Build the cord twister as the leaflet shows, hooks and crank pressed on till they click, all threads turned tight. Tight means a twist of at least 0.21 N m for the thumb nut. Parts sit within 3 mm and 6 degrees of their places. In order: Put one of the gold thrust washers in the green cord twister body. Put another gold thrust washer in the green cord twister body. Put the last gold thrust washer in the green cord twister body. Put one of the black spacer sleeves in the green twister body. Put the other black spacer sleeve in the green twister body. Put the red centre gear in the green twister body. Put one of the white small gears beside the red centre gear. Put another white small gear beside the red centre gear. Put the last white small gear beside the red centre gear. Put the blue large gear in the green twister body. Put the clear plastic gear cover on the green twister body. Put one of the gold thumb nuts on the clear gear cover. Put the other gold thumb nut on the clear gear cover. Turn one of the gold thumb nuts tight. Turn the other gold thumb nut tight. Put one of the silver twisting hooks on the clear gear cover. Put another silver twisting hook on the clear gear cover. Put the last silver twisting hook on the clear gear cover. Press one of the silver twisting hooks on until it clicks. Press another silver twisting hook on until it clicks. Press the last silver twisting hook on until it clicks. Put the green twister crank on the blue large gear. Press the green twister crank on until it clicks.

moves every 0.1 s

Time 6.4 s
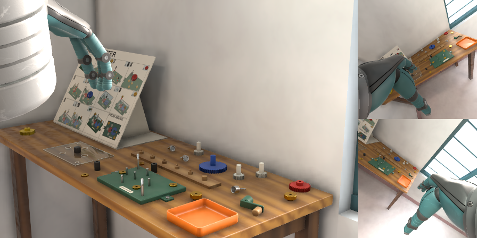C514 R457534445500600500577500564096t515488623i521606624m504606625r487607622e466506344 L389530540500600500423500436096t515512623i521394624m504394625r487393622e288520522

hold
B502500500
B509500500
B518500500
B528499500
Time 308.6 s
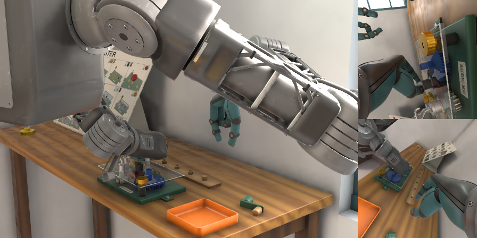C514 R526582540500600499441501581016t515525625i515569626m506543574r490540566e558549436 L481601569485546587401499484005t517468624i516442626m506455563r490457556e415526579

L500493500t500494498i501508497
L500497500
Lt501492498i501507498
hold
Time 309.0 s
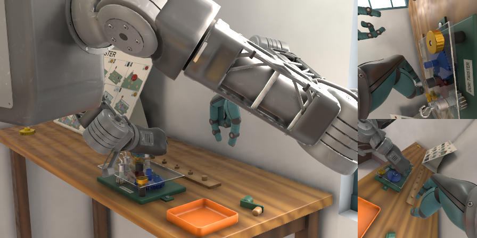C514 R526582540500600499441501581016t515525625i515569626m506543574r490540566e558549436 L481599569485546587401499484006t516470624i516442625m506455563r490457556e415525580

L501499500
L502492502498499498500
L503485506494498497500
L504484511489497495500
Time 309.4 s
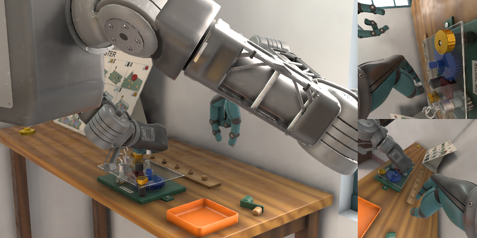C514 R526582540500600499441501581016t515525625i515569626m506543574r490540566e558549436 L481597569485548586401500483006t517469624i516441626m506455563r490457556e413523581

L505486515485496493500e475485511
L506488516482495491500
L507487517481495491500
L507488517482495491500
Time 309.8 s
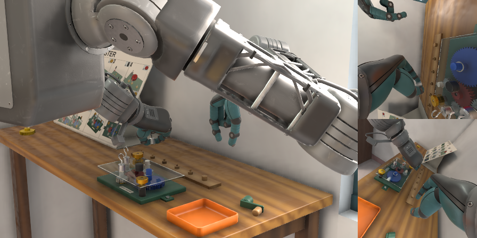C514 R526582540500600499441501581016t515525625i515569626m506543574r490540566e558549436 L484592575487570570403506475006t517469624i516441626m506455563r490457556e402518585

L507488517482495491500
L506490517482496491500t499493498i501509497e473492504
L505491517482496491500e474493503
L503492516482495491500e474495502
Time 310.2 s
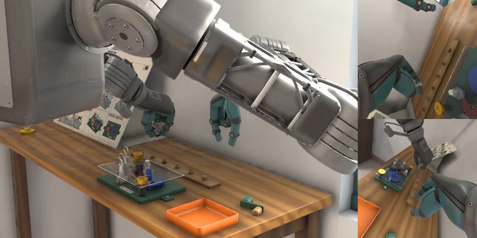C514 R526582540500600499441501581016t515525625i515569626m506543574r490540566e558549436 L487588582493586550406511467006t516469624i516442626m506455563r490457556e391515587

L501494515482495491500e474498501
L499496515482495491500e474498500
L497499515482496491500
L494501516481496491500
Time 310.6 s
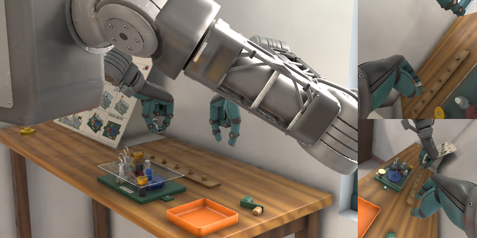C514 R526582540500600499441501581016t515525625i515569626m506543574r490540566e558549436 L487587587502596526411513457006t515469624i516442625m506455563r490457556e381514587

L491506518481495491500
L486510517482495492500
L481515516482495492500
L477518515482495491500
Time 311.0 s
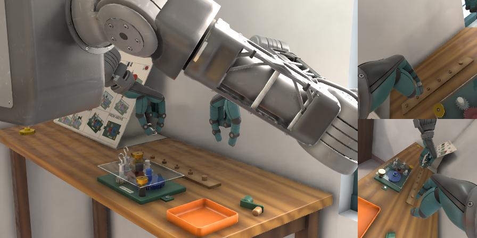C514 R526582540500600499441501581016t515525625i515569626m506543574r490540566e558549436 L482591592512599501415511448006t515469624i516442625m506455563r490457556e369516585

L476521514482495491500t501493498i501508498
L475522513482496491500
L477521513482496492500e485496496
L481517511485496493500e491493498
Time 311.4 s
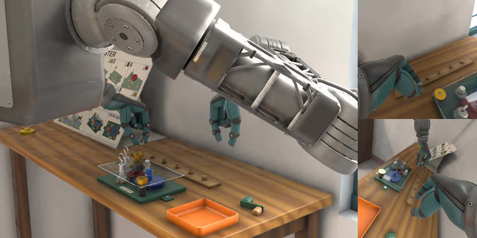C514 R526582540500600499441501581016t515525625i515569626m506543574r490540566e558549436 L472599597525594477420507440006t516469624i516442626m506455563r490457556e360517583

L486512508489497495500t501491498i501509497e497492500
L489510506492498496500t501492498i501508497
L490509506493498497500
L489511507492497496500e495510497
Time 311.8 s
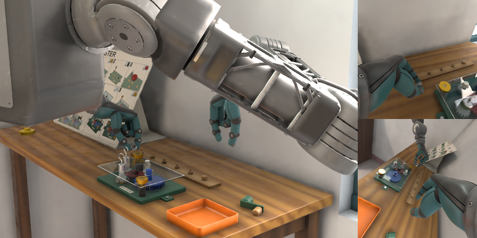C514 R526582540500600499441501581016t515525625i515569626m506543574r490540566e558549436 L468604599532588466423504437006t516469624i516442625m506455563r490457556e359514583

L488512507490497495500e484527490
L484515507488497495500
L484514507489497495500i501507498
L486512508490497495500
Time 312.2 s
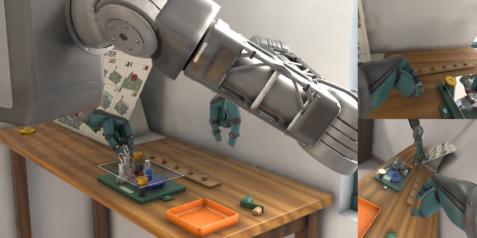C514 R526582540500600499441501581016t515525625i515569626m506543574r490540566e558549436 L463608602539581456425500434006t516469624i516442625m506455563r490457556e353526578

L490509506492498495500
hold
hold
L501499500
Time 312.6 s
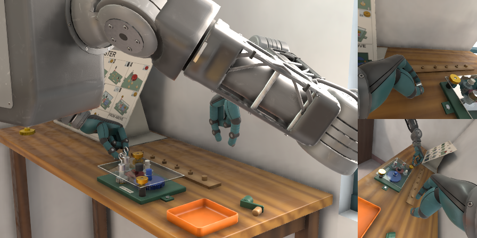C514 R526582540500600499441501581016t515525625i515569626m506543574r490540566e558549436 L460611603544575450427498432006t516469624i516442626m506455563r490457556e351532575

hold
L499502499501500501500
L499504498503500503500
L499506498504501503500
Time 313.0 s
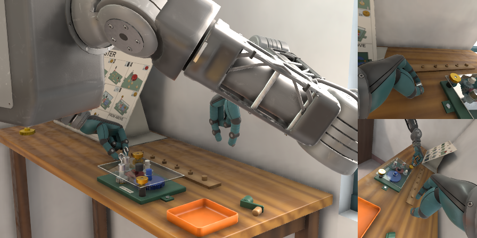C514 R526582540500600499441501581016t515525625i515569626m506543574r490540566e558549436 L459612603543577452427498432006t516469624i516442626m506455563r490457556e351531576

L500506499
L499507499
hold
L500501500
